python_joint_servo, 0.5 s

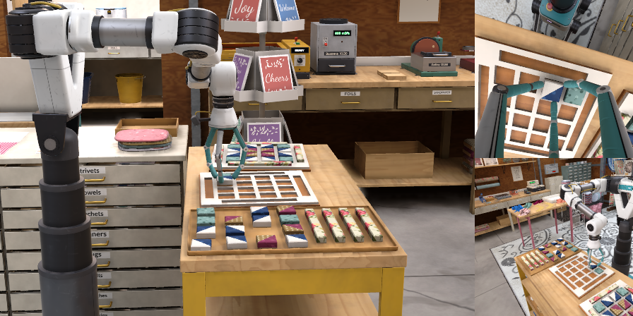R joints 93 5 -114 108 84 -67 20, 435 128 37, 0 0 -100, 11 99 0, 49, tips 0 -31 199, 27 15 199, -26 15 199. Torso joints 403. Base. Camera 659 -1818 605, -9 96 -25, 100 9 -1
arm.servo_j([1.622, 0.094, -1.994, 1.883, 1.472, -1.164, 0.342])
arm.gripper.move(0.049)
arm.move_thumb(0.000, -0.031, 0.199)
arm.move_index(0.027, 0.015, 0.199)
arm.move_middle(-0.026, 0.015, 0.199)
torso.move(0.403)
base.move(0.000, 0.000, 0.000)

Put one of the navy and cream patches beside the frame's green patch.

arm.servo_j([1.617, 0.094, -1.998, 1.881, 1.465, -1.160, 0.343])
arm.gripper.move(0.034)
arm.move_thumb(0.000, -0.026, 0.198)
arm.move_index(0.021, 0.011, 0.198)
arm.move_middle(-0.020, 0.012, 0.198)
